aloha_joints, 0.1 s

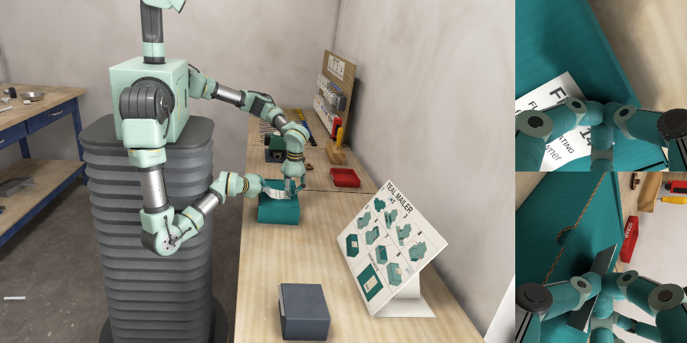R joints 3 12 -45 119 27 -53 39, 392 98 111, 58 72 -40, 58 -1 82, 0, tips 0 -7 146, 6 4 146, -5 4 146. L joints 70 25 -91 91 -138 97 37, 499 97 87, 2 0 -100, 100 -2 2, 0, tips 0 8 143, 6 -1 143, -5 -2 143. Torso joints 464. Base. Camera 294 -1084 721, 5 91 -42, 100 -3 6
[1.229, 0.428, -1.582, 1.588, -2.416, 1.697, 0.651, 0.00, 0.000, 0.008, 0.143, 0.006, -0.001, 0.143, -0.005, -0.002, 0.143, 0.048, 0.212, -0.794, 2.077, 0.465, -0.919, 0.689, 0.00, 0.000, -0.007, 0.146, 0.006, 0.004, 0.146, -0.005, 0.004, 0.146, 0.464, 0.000, 0.000, 0.000]

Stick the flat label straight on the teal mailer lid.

[1.210, 0.427, -1.589, 1.568, -2.419, 1.684, 0.645, 0.00, 0.000, 0.003, 0.140, -0.001, 0.005, 0.138, 0.001, 0.005, 0.138, 0.052, 0.209, -0.793, 2.075, 0.467, -0.923, 0.690, 0.01, 0.000, 0.005, 0.139, -0.008, -0.006, 0.136, 0.009, -0.006, 0.136, 0.463, 0.000, 0.000, 0.000]
